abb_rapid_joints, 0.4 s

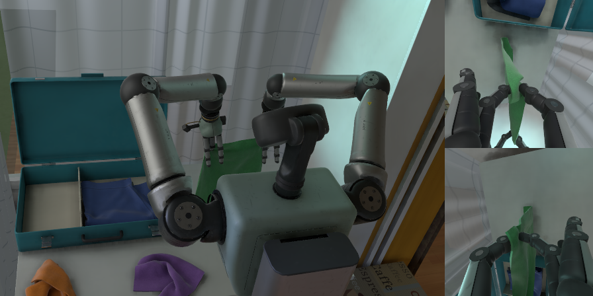R joints 128 25 -126 101 -68 16 -20, 596 -186 333, 23 -11 -97, -97 -2 -23, 0, tips 0 -12 143, 23 87 141, 0 6 144, -23 78 145. L joints 123 16 -117 95 -58 19 -8, 597 21 341, 23 -15 -96, 97 2 23, 0, tips 0 9 145, 23 -83 143, 0 -8 147, -23 -78 145. Torso joints 785. Base. Camera -677 455 1320, 75 -29 -59, -26 -96 13
T_ROB_R: MoveAbsJ [128.5,25.3,-125.8,100.6,-68.1,15.6,-20.0], vmax, fine, tool0;
T_ROB_R: g_MoveTo 0.2;
T_ROB_R: Set_thumb [0.0,-11.8,143.1];
T_ROB_R: Set_index [23.0,86.9,141.4];
T_ROB_R: Set_middle [0.0,6.1,143.5];
T_ROB_R: Set_ring [-23.0,78.1,145.1];
T_ROB_L: MoveAbsJ [123.4,16.1,-116.7,95.1,-58.4,18.7,-8.1], vmax, fine, tool0;
T_ROB_L: g_MoveTo 0.0;
T_ROB_L: Set_thumb [0.0,8.6,145.0];
T_ROB_L: Set_index [23.0,-83.4,143.4];
T_ROB_L: Set_middle [0.0,-8.1,147.4];
T_ROB_L: Set_ring [-23.0,-77.7,145.3];
Set_torso [785.0];
Set_base [0.0,0.0,0.0];

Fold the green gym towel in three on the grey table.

T_ROB_R: MoveAbsJ [126.7,28.1,-125.3,109.0,-67.3,11.0,-14.6], vmax, fine, tool0;
T_ROB_R: g_MoveTo 0.0;
T_ROB_R: Set_thumb [0.0,11.1,130.3];
T_ROB_R: Set_index [23.0,88.9,140.0];
T_ROB_R: Set_middle [0.0,-25.4,121.9];
T_ROB_R: Set_ring [-23.0,78.5,145.0];
T_ROB_L: MoveAbsJ [121.1,18.3,-115.9,103.3,-57.7,13.2,-3.2], vmax, fine, tool0;
T_ROB_L: Set_thumb [0.0,-20.5,127.3];
T_ROB_L: Set_index [23.0,-88.1,140.0];
T_ROB_L: Set_middle [0.0,33.7,116.7];
T_ROB_L: Set_ring [-23.0,-77.7,145.4];
Set_base [-0.2,0.0,0.0];
